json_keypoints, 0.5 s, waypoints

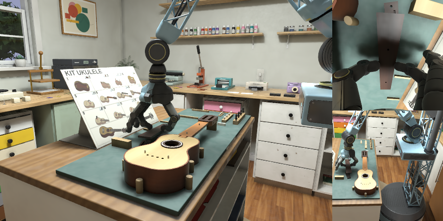R 614 200 51, 4 -3 -100, 99 14 3, 33, tips 0 -30 158, 30 97 175, 0 26 161, -30 96 176. Base. Camera 197 908 307, 46 -86 -22, -88 -47 1
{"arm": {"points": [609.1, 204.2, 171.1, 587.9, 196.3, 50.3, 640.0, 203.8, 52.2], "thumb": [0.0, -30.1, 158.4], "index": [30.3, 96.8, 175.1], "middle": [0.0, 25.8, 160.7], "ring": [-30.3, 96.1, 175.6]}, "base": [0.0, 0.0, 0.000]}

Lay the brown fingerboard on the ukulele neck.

{"arm": {"points": [630.5, 286.0, 179.9, 616.2, 269.0, 60.4, 653.9, 271.2, 61.6], "thumb": [0.0, -21.3, 154.3], "index": [30.3, 95.3, 175.6], "middle": [0.0, 12.8, 155.2], "ring": [-30.3, 95.6, 175.7]}}
